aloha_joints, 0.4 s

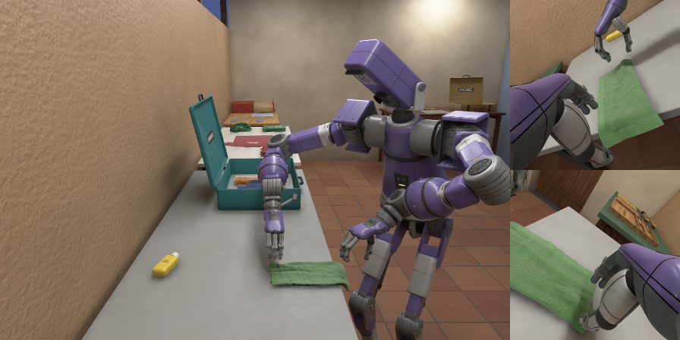R joints 79 65 -76 105 73 -31 -5, 501 -204 70, 8 8 -99, 72 69 11, 49, tips 15 15 124, 21 79 126, 4 79 125, -13 79 122. L joints 114 33 -132 136 0 -66 106, 374 13 86, 17 -12 -98, -83 52 -20, 68, tips 15 -5 125, 21 -88 126, 4 -88 126, -13 -89 122. Torso joints 426. Base. Camera 1333 544 683, -67 -69 -28, -71 70 -2
[1.993, 0.568, -2.303, 2.380, 0.008, -1.153, 1.855, 0.70, 0.015, -0.005, 0.125, 0.021, -0.088, 0.126, 0.004, -0.088, 0.126, -0.013, -0.089, 0.122, 1.380, 1.130, -1.331, 1.835, 1.273, -0.547, -0.083, 0.51, 0.015, 0.015, 0.124, 0.021, 0.079, 0.126, 0.004, 0.079, 0.125, -0.013, 0.079, 0.122, 0.426, 0.000, 0.000, 0.000]

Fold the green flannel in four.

[1.889, 0.772, -2.276, 2.350, -0.254, -0.853, 1.670, 0.76, 0.015, -0.003, 0.125, 0.021, -0.091, 0.126, 0.004, -0.091, 0.126, -0.013, -0.092, 0.122, 1.379, 1.130, -1.332, 1.834, 1.271, -0.547, -0.081, 0.51, 0.015, 0.014, 0.124, 0.021, 0.079, 0.126, 0.004, 0.079, 0.125, -0.013, 0.080, 0.122, 0.427, 0.000, 0.000, 0.000]
